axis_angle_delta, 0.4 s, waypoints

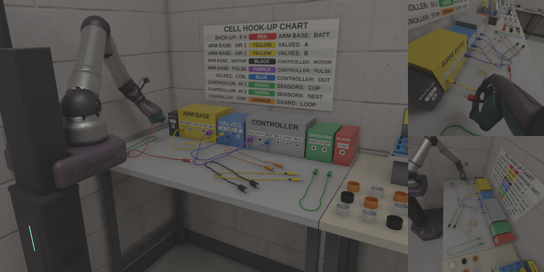R 611 191 110, 45 12 -88, 0 -99 -14, 2, tips 17 34 106, 18 57 108, 7 45 63, -10 42 56, -22 42 51. Base. Camera -546 -866 509, 79 54 -29, 56 -83 -4

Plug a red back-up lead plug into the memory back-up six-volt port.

position: 5.3 1.9 -5.2; rotation: 0.99 0.06 -0.10 0.1; gripper: 0.0; thumb: 0.3 1.8 -1.1; index: 0.4 -1.8 -1.2; middle: 0.0 0.0 0.0; ring: 0.0 0.0 0.0; little: 0.1 0.0 0.0
base: 0.0 0.0 0.0
